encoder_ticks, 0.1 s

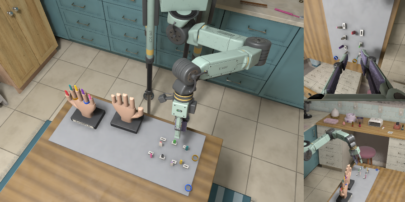R joints -51 102 71 113 89 92 49, 728 -67 120, 35 -4 -94, -86 39 -33, 36. Torso joints 619. Camera 1144 -201 919, -57 4 -82, 6 100 1
1472,3205,2853,3335,3059,3095,2606,36,619

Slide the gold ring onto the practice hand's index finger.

1480,3201,2864,3294,3045,3104,2640,36,619
